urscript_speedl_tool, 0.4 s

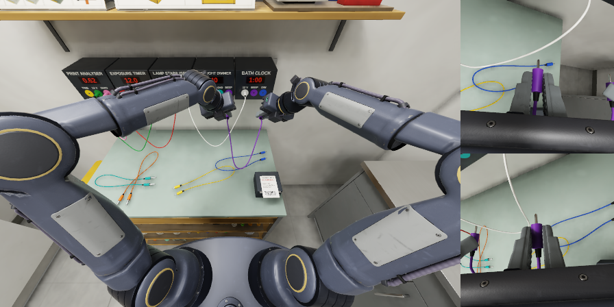R 121 368 504, -42 72 55, 87 50 1, 12. L -13 365 503, 30 77 56, 93 -37 1, 12. Base. Head 0 50. Camera 740, 0 77 64, 100 0 0

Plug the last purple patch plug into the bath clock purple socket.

speedl(in_tool([0.096, -0.010, 0.033, 0.00, 0.00, 0.00]), a=5) # right
rq_move(255) # right
speedl(in_tool([0.093, 0.017, 0.035, 0.00, 0.00, 0.00]), a=5) # left
rq_move(255) # left
set_base([0.000, 0.000, 0.000])
set_head([0.00, 0.00])
